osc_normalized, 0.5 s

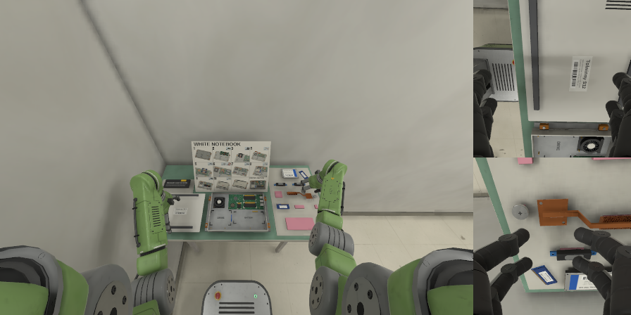R 585 -406 55, 26 0 -97, 1 100 0, 48, tips 19 -32 147, 18 32 147, -18 32 146, -18 -32 146. L 407 303 118, 0 0 -100, 100 0 0, 126, tips 18 74 147, 18 -74 147, -18 -74 147, -18 74 147. Base. Camera 113 0 819, 68 0 -74, 0 -100 0

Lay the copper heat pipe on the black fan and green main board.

[0.000, 0.015, -0.019, 0.000, 0.000, 0.000, 0.36, 0.000, 0.031, -0.006, 0.000, -0.037, -0.007, 0.000, -0.029, 0.000, 0.000, 0.033, 0.000, 0.000, 0.000, 0.000, 0.000, 0.000, 0.000, -1.00, 0.000, 0.000, 0.000, 0.000, 0.000, 0.000, 0.000, 0.000, 0.000, 0.000, 0.000, 0.000, 0.000, 0.000, 0.000]
